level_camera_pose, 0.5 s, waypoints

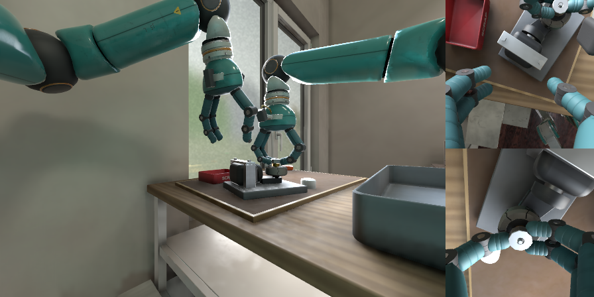R 134 43 425, 0 100 1, -76 0 66, 13, tips 0 -17 128, 12 14 130, -12 12 130. L 16 -28 371, 16 95 26, 77 5 -64, 66, tips 0 42 146, 12 -41 147, -12 -41 146. Base. Head 8 0. Camera 112, 0 0 100, 100 0 0
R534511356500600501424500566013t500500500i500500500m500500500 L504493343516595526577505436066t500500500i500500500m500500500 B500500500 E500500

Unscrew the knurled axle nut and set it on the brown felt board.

R534511356500600500400500499000t500508495i500490495m500492496 L504493343516595526577505436067
